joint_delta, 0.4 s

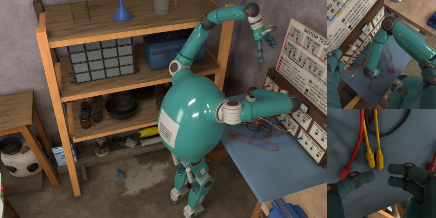R joints 95 48 -96 117 95 -63 -138, 327 -70 36, -17 9 -98, -73 -68 7, 19, tips 0 -19 130, 12 17 131, -12 18 131. L joints 159 31 -75 65 -46 85 -79, 283 -176 612, 26 -45 -85, -93 -34 -11, 126, tips 0 75 145, 12 -74 147, -12 -74 147. Torso joints 476. Base. Camera -855 -965 1350, 41 63 -66, 84 -54 0

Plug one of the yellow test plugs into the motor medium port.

R500428472517412500634501t500500500i500500500m500501500 L500499500499500500500500 B500500500
